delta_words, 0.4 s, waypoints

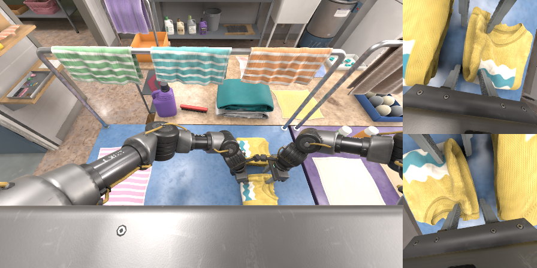R 322 746 217, -17 98 -14, 1 14 99, 45. L 213 744 212, 41 90 -13, 0 -14 -99, 43. Base. Head 0 58. Camera 1626, 0 85 53, 100 0 0

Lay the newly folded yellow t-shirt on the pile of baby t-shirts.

R left 1 down 4 near 1 L right 1 down 1 tipaway 0 close 1 B500500500 E500500
